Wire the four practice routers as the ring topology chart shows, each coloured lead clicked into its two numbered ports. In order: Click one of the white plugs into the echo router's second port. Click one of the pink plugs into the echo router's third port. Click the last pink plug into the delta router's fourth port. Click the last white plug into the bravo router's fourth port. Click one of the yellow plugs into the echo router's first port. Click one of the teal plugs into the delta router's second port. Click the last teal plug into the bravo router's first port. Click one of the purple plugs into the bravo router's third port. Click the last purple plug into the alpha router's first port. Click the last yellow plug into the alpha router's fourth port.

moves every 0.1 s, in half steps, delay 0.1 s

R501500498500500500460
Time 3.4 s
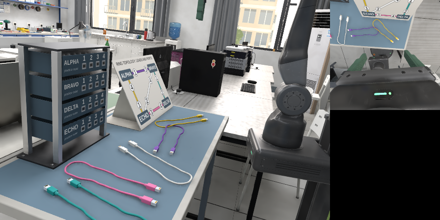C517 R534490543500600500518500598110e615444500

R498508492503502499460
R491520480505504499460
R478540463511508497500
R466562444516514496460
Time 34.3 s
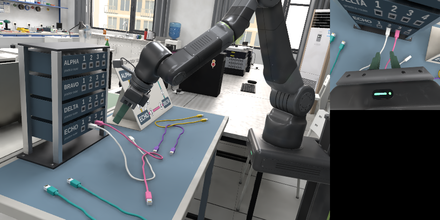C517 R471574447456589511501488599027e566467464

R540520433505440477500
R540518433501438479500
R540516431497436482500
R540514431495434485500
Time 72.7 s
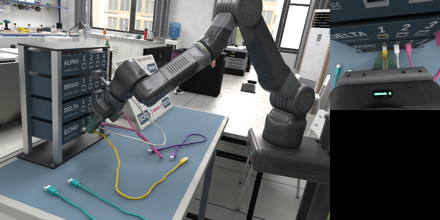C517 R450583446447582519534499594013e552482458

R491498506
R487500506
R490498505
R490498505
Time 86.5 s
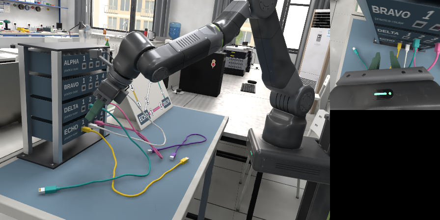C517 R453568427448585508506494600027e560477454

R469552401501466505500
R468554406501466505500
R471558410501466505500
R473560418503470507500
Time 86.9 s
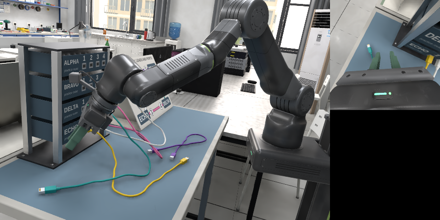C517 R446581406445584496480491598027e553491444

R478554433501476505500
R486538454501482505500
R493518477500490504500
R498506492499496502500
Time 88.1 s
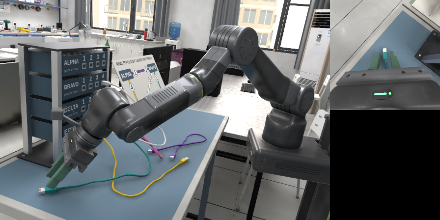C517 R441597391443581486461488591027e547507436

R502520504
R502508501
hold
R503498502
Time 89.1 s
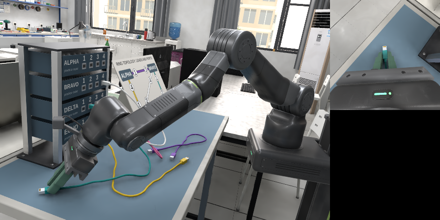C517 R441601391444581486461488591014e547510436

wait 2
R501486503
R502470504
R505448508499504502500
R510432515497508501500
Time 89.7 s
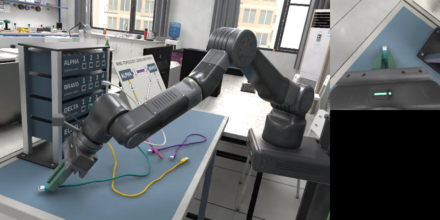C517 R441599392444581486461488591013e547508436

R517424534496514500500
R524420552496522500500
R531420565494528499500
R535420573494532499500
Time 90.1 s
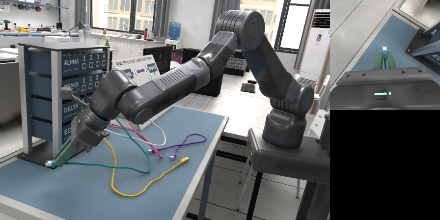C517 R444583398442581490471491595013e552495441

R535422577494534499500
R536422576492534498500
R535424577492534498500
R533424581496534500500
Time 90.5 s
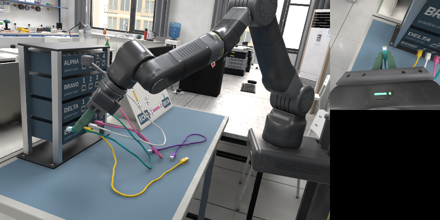C517 R451567414442581500495497600013e560479450

R531428587498534499500
R529436588500534500500
R515450584501532498500
R499464574503526499500
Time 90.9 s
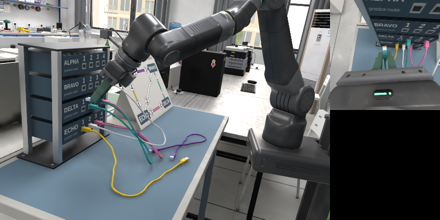C517 R458552432443581512520499598013e568468459

R481488554503516499500
R471506536500508500500
R475512518500504500500
R488508509
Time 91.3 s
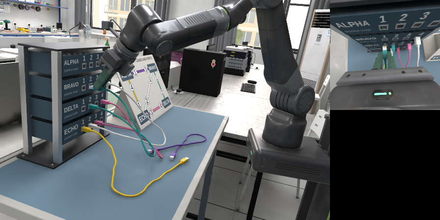C517 R454548444446582520533498594013e566468462

R498502503
hold
hold
hold
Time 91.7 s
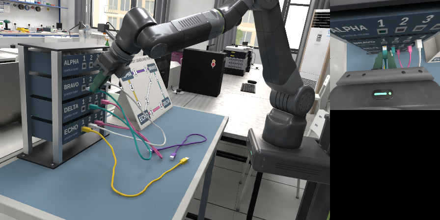C517 R453550445446582521534498594013e565469462

hold
hold
hold
R498498503
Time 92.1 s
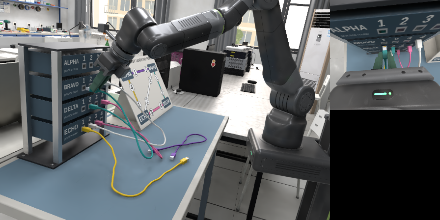C517 R453550445446582521534498594013e565469462

R493500503503500499500
R492500505
R492498505
R491496506
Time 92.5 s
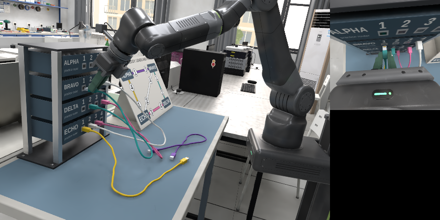C517 R451550445447582522534497594013e563470462

R491498506
R491498506
R490498505
R489500507
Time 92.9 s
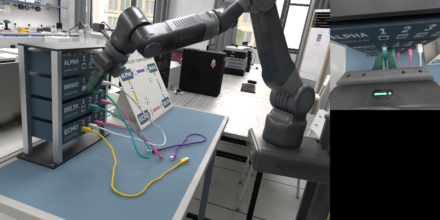C517 R449550446446582522534497594013e562471462

R489500507
R489500507
R486500508
R480500509
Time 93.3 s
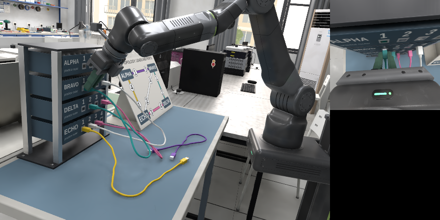C517 R448550446447582522534497594013e560472462

R480500509
hold
hold
R495498504
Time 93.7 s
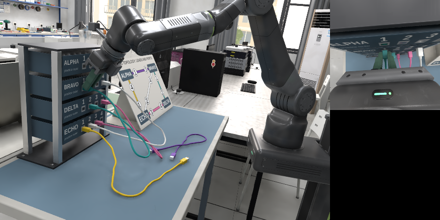C517 R447550447448583522534496594013e559473462

R503498502
R504498500
hold
hold
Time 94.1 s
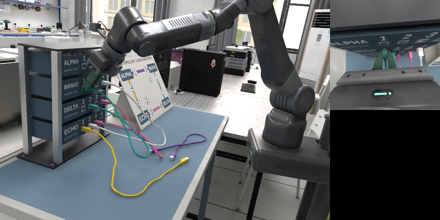C517 R447550447447582522533497594013e560472462

hold
R503498502500500500514
R503498502500500500510
hold
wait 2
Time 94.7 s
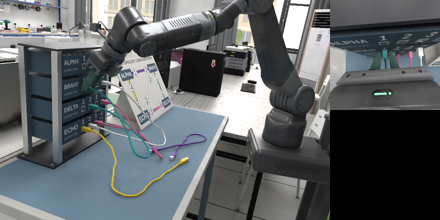C517 R447550447447582522533497594023e560472462

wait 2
R501496503
hold
R503494502
R511486497
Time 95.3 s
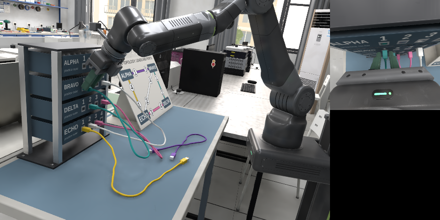C517 R447550447447582522534497594023e560472462

R523472493
R537458490
R553446486501498498500
R568454488500488493506
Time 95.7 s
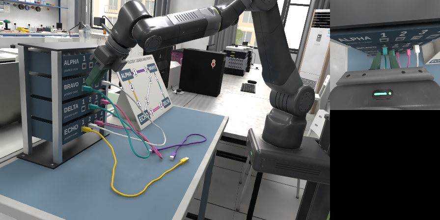C517 R451545445446582522533497594023e565469463

R580472495499476486500
R587494506498462480500
R593512512497452475500
R599522518494446475500
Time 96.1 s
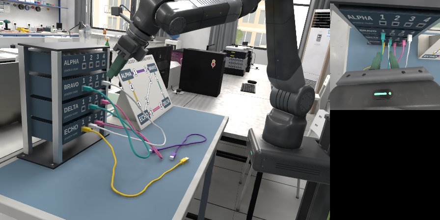C517 R467539444451586513516495599023e577459468

R598524520490446478500
R596524523490448482500
R592530525487450487500
R588536532485454491500
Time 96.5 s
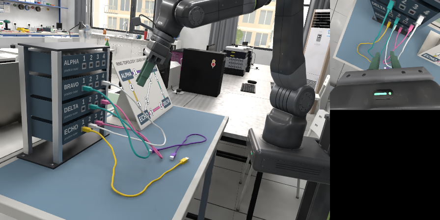C517 R488544447465593491476501597029e589451477

R582540538485458493500
R578542541485462498500
R577544542483466501500
R573544542484470504500
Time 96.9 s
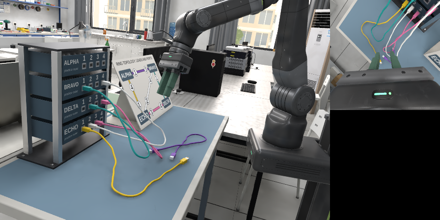C517 R506553455475592470447513584029e597448485

R568548541486474508500
R561554539488480509500
R550566537488484509500
R535576535488486509500
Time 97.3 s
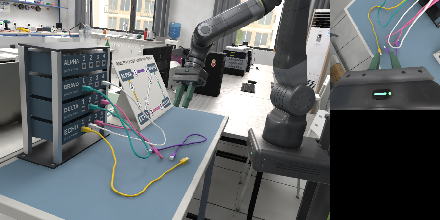C517 R520563463477586455432518571029e600446491

R524582533489490510500
R515582521494490513500
R506576501498486515500
R493568477499480521500
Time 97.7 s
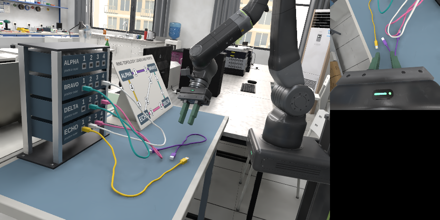C517 R526581470474581447425517563029e586451494

R478560456502476524500
R473546451503478523500
R482530461501484517500
R492514479501490510500
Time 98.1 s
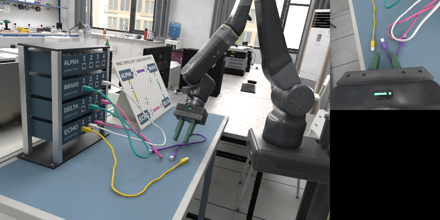C517 R522594462470577443414504551029e569459493

R498504492
hold
R502498501499500502500
hold
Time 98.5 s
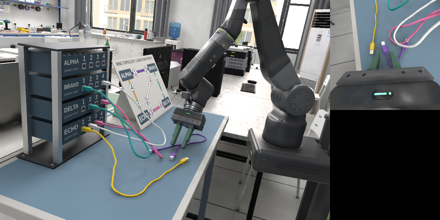C517 R521596459470576442412500547029e566461492

hold
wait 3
R501500498
hold
hold
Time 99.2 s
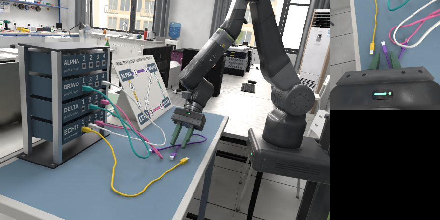C517 R521596459469575442412500547029e566461492

hold
R499504495
R496512488
R491518480500498500500
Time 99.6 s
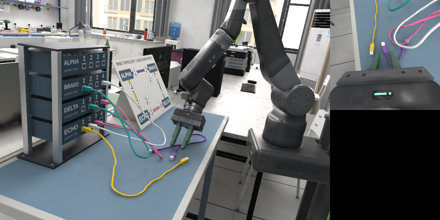C517 R520597458469575442412500547029e565462492

R490520478
R494516480
R496508488502500501500
hold
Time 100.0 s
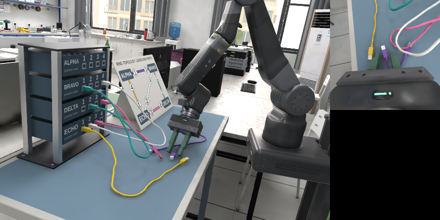C517 R518601454470575442411500546029e561465489

R501500498500500500500
hold
R502500501500500500471
hold
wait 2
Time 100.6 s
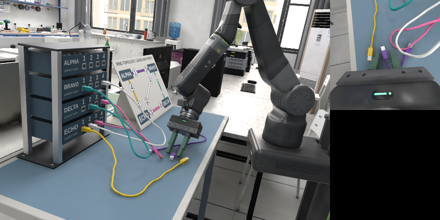C517 R518602454470576442411500546029e560466488

hold
hold
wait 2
R506494506
R509488512
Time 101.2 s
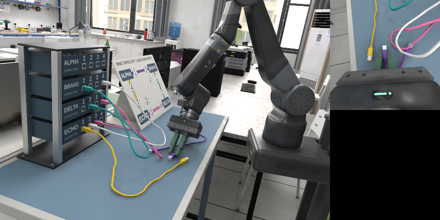C517 R518602454470576442411500546013e560466488

R513482524
R516476535500502500500
R521472550500504500500
R524474561500504500500
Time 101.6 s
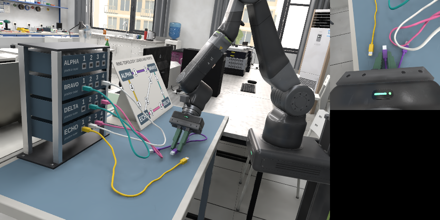C517 R520598458469576442412500547013e564463491

R526476577500508500500
R528478589500510500500
R529482599500510500500
R527484603500512500500
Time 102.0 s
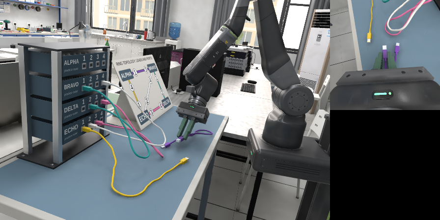C517 R525593475466576444414500552013e571458501

R528484604500514500500
R528482604500512500500
R527480603500510500500
R521476600501508498500
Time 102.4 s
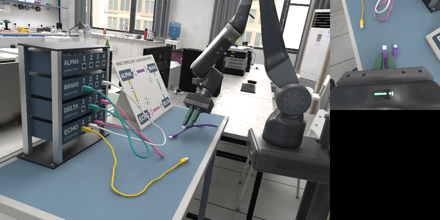C517 R531589497461575447419500559013e579455513

R509464592501500498500
R499452583502490501500
R487438576502482501500
R478430571500476500500
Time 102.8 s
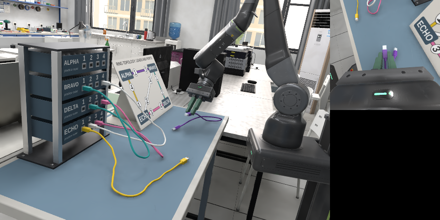C517 R534582517461575447419500559013e587453520

R475430564500474500500
R477436556500476500500
R484452542500482500500
R489470526500490500500
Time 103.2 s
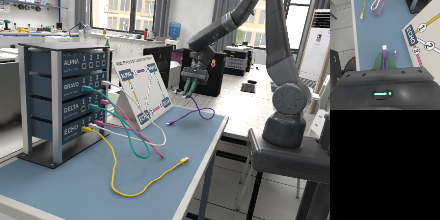C517 R529567532471575441410500544013e590453522

R495484511
R499494502
hold
hold
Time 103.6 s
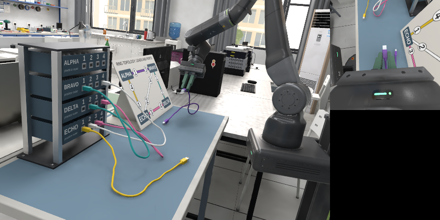C517 R528563536474575440408500540013e589453523

hold
hold
R500500496
hold
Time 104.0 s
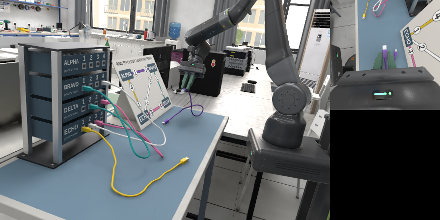C517 R528563536474575440408500540013e589453523

hold
hold
R501492487500498500500
R500486469
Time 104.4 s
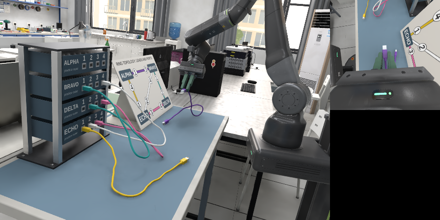C517 R528563535474575439408500540013e589453523

R499476443502498501500
R500466423502498501500
R501458409500496500500
R500456404
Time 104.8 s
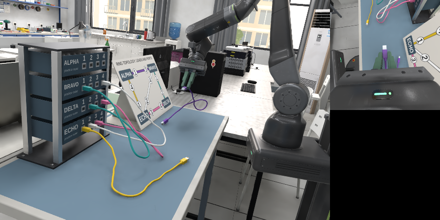C517 R527558522475576440408500538013e594450515

R497456400500496500500
R497458400
R494458403
R490460405499498502500
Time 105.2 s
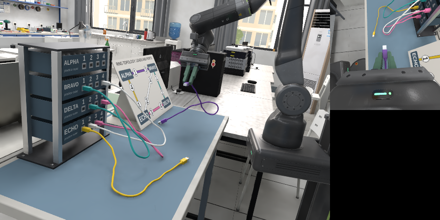C517 R526549501477576439407500536013e604446504

R478464405
R467470405498502499500
R457476409498504499500
R452478410499506502500
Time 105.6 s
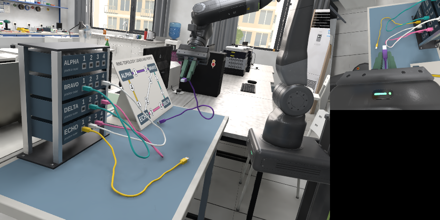C517 R520542480477576439407500536013e610444498

R450478409499506502500
R449478411499508502500
R447480421500512500500
R449486434500518500500
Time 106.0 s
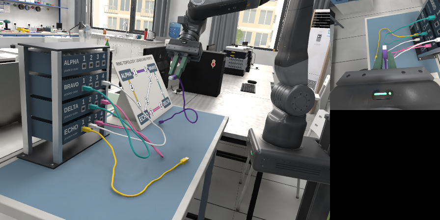C517 R509537460473576441409500541013e607445494

R450494458500530500500
R450500482500540500500
R452506499500546500500
R452510506501550498500
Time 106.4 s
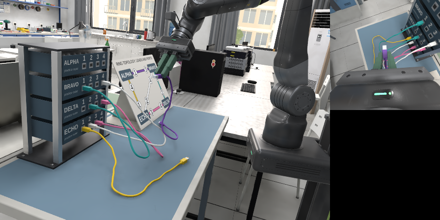C517 R498536452461576449421501561013e603446491

R454510510501552498500
R454510510503552499500
R454510510502552501500
R454510510502552501500
